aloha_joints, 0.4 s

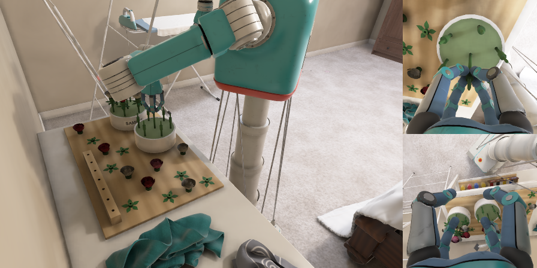R joints 83 45 -68 136 93 -92 17, 272 -118 372, 0 -1 -100, 0 100 -1, 60, tips 0 -37 123, 36 0 123, 0 36 123, -36 0 123. L joints 55 38 -73 107 -117 86 12, 372 141 171, -1 2 -100, 41 -91 -2, 7, tips 0 10 123, 11 0 123, 0 -10 123, -10 0 123. Torso joints 633. Base. Camera -129 948 723, 28 -77 -58, -93 -37 4
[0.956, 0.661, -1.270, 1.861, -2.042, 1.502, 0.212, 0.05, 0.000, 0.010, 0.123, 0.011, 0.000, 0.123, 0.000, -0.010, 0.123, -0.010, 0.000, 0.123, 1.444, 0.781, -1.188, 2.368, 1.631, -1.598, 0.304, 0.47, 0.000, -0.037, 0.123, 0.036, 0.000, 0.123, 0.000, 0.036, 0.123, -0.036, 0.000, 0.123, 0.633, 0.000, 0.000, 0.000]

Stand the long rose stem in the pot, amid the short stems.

[0.956, 0.661, -1.271, 1.862, -2.042, 1.502, 0.213, 0.15, 0.000, 0.017, 0.124, 0.017, 0.000, 0.123, 0.000, -0.017, 0.124, -0.016, 0.000, 0.123, 1.444, 0.781, -1.188, 2.369, 1.631, -1.598, 0.305, 0.47, 0.000, -0.037, 0.123, 0.037, 0.000, 0.123, 0.000, 0.037, 0.123, -0.037, 0.000, 0.123, 0.633, 0.000, 0.000, 0.000]
